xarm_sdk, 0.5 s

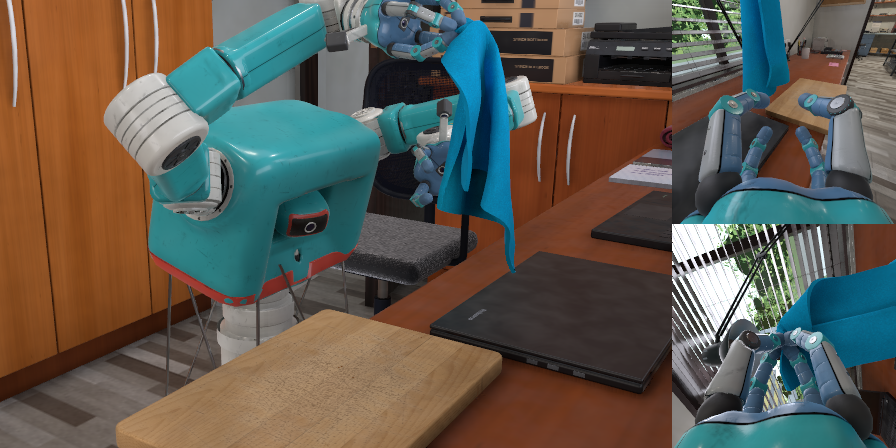R 553 -296 380, 97 -22 -7, 16 86 -48, 0, tips 0 -6 120, 7 0 121, 0 6 119, -10 0 123. L 495 -182 169, 47 -88 -4, -61 -36 71, 45, tips 0 30 123, 30 0 123, 0 -29 123, -30 0 123. Camera 952 -1126 399, -54 80 -27, 83 56 0
right.set_servo_cartesian([553.4, -295.8, 379.7, -98.2, 60.7, -109.8])
right.set_gripper_position(0)
right.move_thumb(0.0, -6.1, 120.4)
right.move_index(6.5, 0.0, 121.3)
right.move_middle(0.0, 5.6, 118.7)
right.move_ring(-9.5, 0.0, 122.9)
left.set_servo_cartesian([495.4, -181.6, 168.9, 93.4, -44.9, 25.4])
left.set_gripper_position(306)
left.move_thumb(0.0, 29.6, 123.1)
left.move_index(29.5, 0.0, 123.0)
left.move_middle(0.0, -29.2, 122.9)
left.move_ring(-29.5, 0.0, 123.0)

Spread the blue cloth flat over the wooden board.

right.set_servo_cartesian([553.6, -296.5, 379.2, -97.8, 60.9, -109.5])
right.move_thumb(0.0, 20.6, 96.0)
right.move_index(-30.7, 0.0, 79.9)
right.move_middle(0.0, -30.2, 82.9)
right.move_ring(31.2, 0.0, 79.1)
left.set_servo_cartesian([495.3, -181.7, 168.9, 93.4, -44.9, 25.4])
left.move_thumb(0.0, 29.7, 123.1)
left.move_index(29.3, 0.0, 122.9)
left.move_middle(0.0, -29.3, 122.8)
left.move_ring(-29.3, 0.0, 123.0)
